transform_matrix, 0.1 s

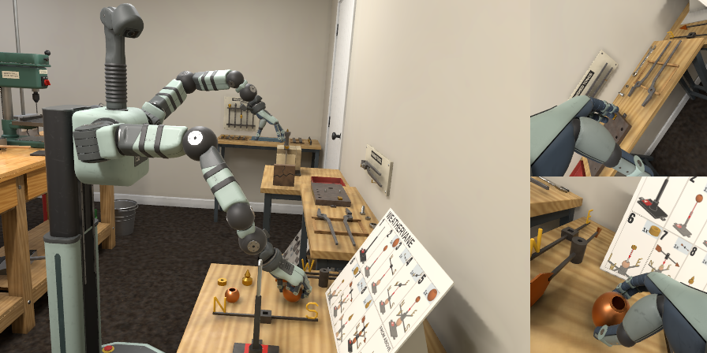R 632 -305 29, 10 36 -93, 97 -26 0, 45, tips 13 9 105, 20 67 105, 5 67 105, -9 36 47. L 540 333 345, -1 0 -100, -98 17 1, 81, tips 13 10 103, 18 -89 104, 3 -89 105, -11 -90 102. Base. Camera 551 -1338 582, -1 97 -23, 100 2 5
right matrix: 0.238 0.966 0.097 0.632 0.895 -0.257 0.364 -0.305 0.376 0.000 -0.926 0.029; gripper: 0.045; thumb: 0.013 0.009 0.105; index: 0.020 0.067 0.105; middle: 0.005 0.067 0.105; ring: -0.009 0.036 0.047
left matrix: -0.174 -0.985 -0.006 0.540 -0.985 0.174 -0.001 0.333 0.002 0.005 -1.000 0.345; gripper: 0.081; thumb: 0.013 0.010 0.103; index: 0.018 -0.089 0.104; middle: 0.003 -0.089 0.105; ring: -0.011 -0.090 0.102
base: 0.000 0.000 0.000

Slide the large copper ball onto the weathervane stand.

right matrix: 0.238 0.966 0.097 0.632 0.895 -0.257 0.364 -0.306 0.377 0.000 -0.926 0.035; gripper: 0.030; thumb: 0.014 0.031 0.101; index: 0.019 0.057 0.104; middle: 0.005 0.055 0.102; ring: -0.009 0.035 0.047
left matrix: -0.175 -0.985 -0.005 0.540 -0.985 0.175 -0.001 0.333 0.002 0.005 -1.000 0.345
